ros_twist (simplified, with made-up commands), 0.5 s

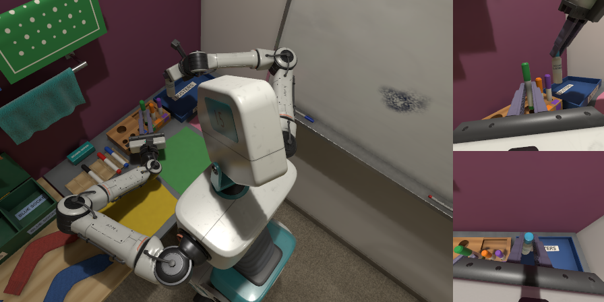R 596 -287 955, 70 -10 -71, -14 -99 0, 23. L 571 -114 877, 79 -61 0, -61 -79 0, 17. Base. Camera -84 300 1799, 27 -46 -85, -78 -62 8

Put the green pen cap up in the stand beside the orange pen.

right_twist: {linear: {x: 0.000, y: 0.000, z: 0.000}, angular: {x: 0.00, y: 0.00, z: 0.00}}
right_gripper: {position: 0.000}
left_twist: {linear: {x: 0.002, y: 0.001, z: -0.021}, angular: {x: 0.00, y: 0.02, z: 0.00}}
left_gripper: {position: 0.000}
cmd_vel: {linear: {x: 0.000, y: 0.000}, angular: {z: 0.000}}
